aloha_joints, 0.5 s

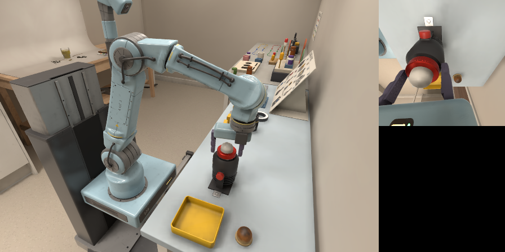R joints -4 11 6 99 -25 82 65, 490 64 133, 0 0 -100, 98 20 0, 72. Torso joints 303. Camera 567 -452 538, -36 77 -53, 90 43 0
[-0.063, 0.199, 0.100, 1.736, -0.430, 1.428, 1.128, 1.00, 0.303]

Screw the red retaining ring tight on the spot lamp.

[-0.009, 0.160, 0.239, 1.795, -0.442, 1.410, 0.159, 1.00, 0.303]
